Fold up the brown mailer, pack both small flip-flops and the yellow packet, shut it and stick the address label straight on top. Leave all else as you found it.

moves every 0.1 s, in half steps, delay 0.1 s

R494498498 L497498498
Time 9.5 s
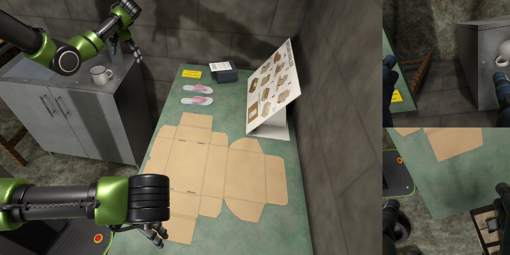C548 R465650300500600500591500458126t500425646i512574647m488574647e398571284 L422650499500600500409500542126t500575645i512426647m488426647e391603419

hold
hold
R496496499
hold
L497498500
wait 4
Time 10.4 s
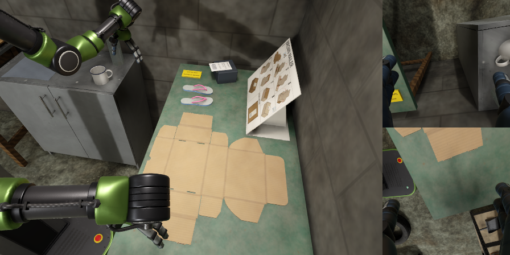C548 R465650300500600500591500458126t500425646i512574647m488574647e398571284 L422650499500600500409500542126t500575645i512426647m488426647e391603419

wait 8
R494498498500502500500t500501500i500499500m500499500 L500500493504500495500t500499500i500501500m500501500
R493504492501516498500t500504501i500497501m500497501 L512512464516498472500t500495500i500505500m500505500
R489510484502530497500t500514504i500489503m500489503 L525526429529494447500t500491500i500509500m500509500
R485516474505542496500t500504500i500496500m500496500 L538532388528478439500t500496501i500503501m500503501
R478518462505546496500t500501499i500498499m500498499 L546528360518462441500t500485503i500511502m500511502
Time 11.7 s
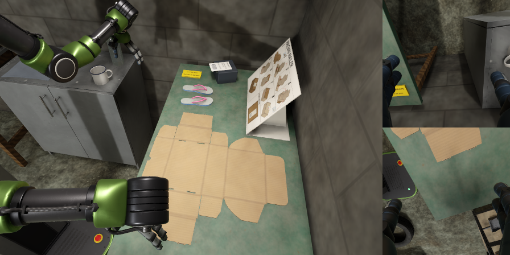C548 R465651299500600500586500449117t500433648i512567649m488567649e394578281 L426653493517598510409512540118t500568646i512433647m488433647e382612405

R474518451505546496500t500498497i500500498m500500498 L548528347504454451500t500496500i500504500m500504500
R471520449505546496500t500501499i500498499m500498499 L549530342494454458500t500495499i500506499m500506499
R469522445505544496500t500503499i500497499m500497499 L551532344489458464500t500500499i500500499m500500499
R466522442506544499500t500504500i500496500m500496500 L549530342485462469500t500487501i500510501m500510501
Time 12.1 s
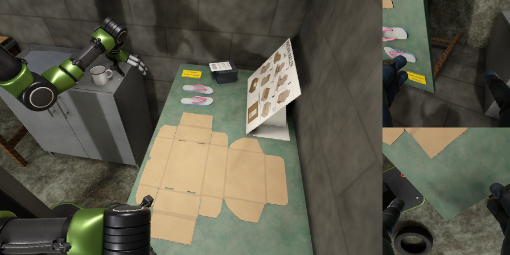C548 R461654291503600503569500428115t500433646i512565647m488565647e384590275 L435658467540589522409536518105t500561646i512439647m488439647e372618386

R464520438506540499500t500504500i500496500m500496500 L548528341483466475500t500498499i500503499m500503499
R465520437506540499500t500505500i500495500m500495500 L546526340481468479500t500499499i500502499m500502499
R463520435506538499500t500505500i500495500m500495500 L547524338481468481500t500500499i500502499m500502499
R465520437506536499500t500504500i500495500m500495500 L547524338480470483500t500496500i500503500m500503500
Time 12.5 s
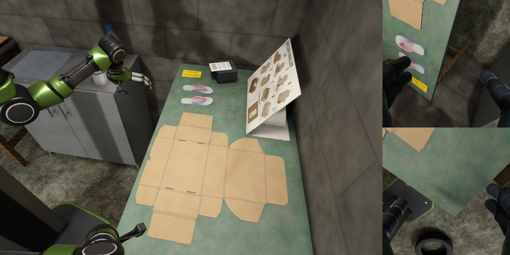C548 R456658281504600505550502413104t500439646i512560647m488560647e375598269 L444662441548585524414550496096t500557646i512444647m488444647e363619376

R464518438504534498500t500505500i500495500m500495500 L547524338478470486500t500483500i500513501m500513501
R464518438504534498500t500505500i500495500m500495500 L546524340477472488500t500497500i500505500m500505500
R464518438506534499500t500505500i500495500m500495500 L544524339474472491500t500499499i500503499m500503499
R465518437506534499500t500505500i500495500m500495500 L544522339472472494500t500495499i500505499m500505499
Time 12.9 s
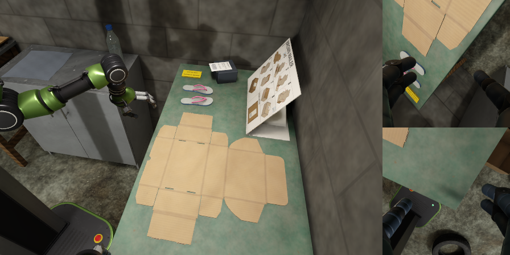C548 R451661270506600507531505405092t500445646i512554647m488554647e366604265 L453666414550583523421555475078t500548646i512452647m488452647e358619374

R465518437506532499500t500505500i500495500m500495500 L543522338472472497500t500498500i500502500m500502500
R465518437506532499500t500505500i500495500m500495500 L544520336470472500500t500491499i500508500m500508500
R464518438506534499500t500505500i500495500m500495500 L544520336469472502500t500499500i500501500m500501500
R465516437507534498500t500505500i500495500m500495500 L541518336466470505500t500491499i500507500m500507500
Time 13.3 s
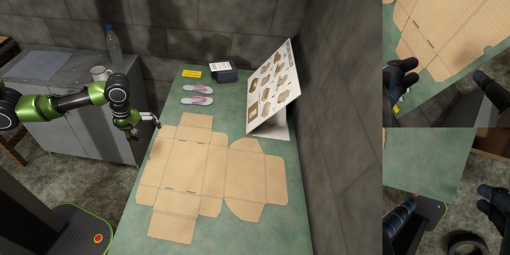C548 R445664260508599509513508401080t500451646i512548647m488548647e359608262 L460670387548585519428551454068t500542645i512457647m488457647e361619375

R464518438508536499500t500505498i500495498m500495498 L539516335466468509500t500500496i500501496m500501496
R465518437508536499500t500506500i500496500m500496500 L538514334465466514500t500494499i500506500m500506500
R464518438509538502500t500518498i500486499m500486499 L538512334463464517500t500503497i500500496m500500496
R464518438509540502500t500504493i500495493m500495493 L535512335459462522500t500498499i500501499m500501499
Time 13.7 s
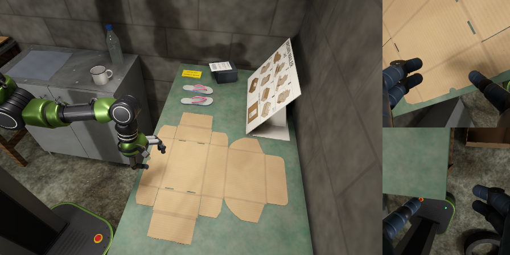C548 R440668249511599512492513401067t500458645i512542646m488542646e352611259 L467673360541591512437537432060t500538643i512461645m488461645e371619374

R465516439509542502500 L529508335456458530500t500488497i500509498m500509498
R466516442510544500500t500499489i500499489m500499489 L522504335453458540500t500496491i500504491m500504491
R467518443508536499500t500508492i500495494m500495494 L506494343452468554500t500495487i500507487m500507487
R469520447508526499500t500510498i500494499m500494499 L490484358454482563500t500498491i500504490m500504490
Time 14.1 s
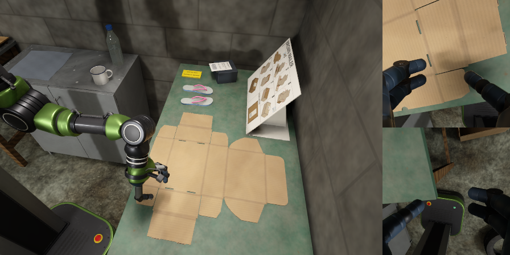C548 R434671239513598515468518407053t500464635i512534636m488534636e346613257 L471675332522597496452508413047t500532637i512468638m488468638e385616369

R477514463t500501496i500499496m500499496 L487482403466494549500t500497498i500501499m500501499
R487506481501508498500t500500497i500499496m500499496 Lt500501499i500499499m500499499
Lt500499499i500501499m500501499
Rt500502498i500498498m500498498 Li500502498m500502498
